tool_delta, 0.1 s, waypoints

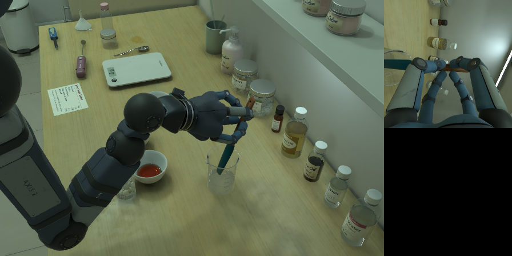R 109 522 623, 76 44 48, 63 -66 -41, 17, tips 0 -17 145, 17 -2 144, -2 16 144, -16 1 144. Base. Camera 723, 0 66 75, 100 0 0

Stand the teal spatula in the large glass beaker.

R478479507501500500485t500501499i496502498m501496498r504499498 B500500500
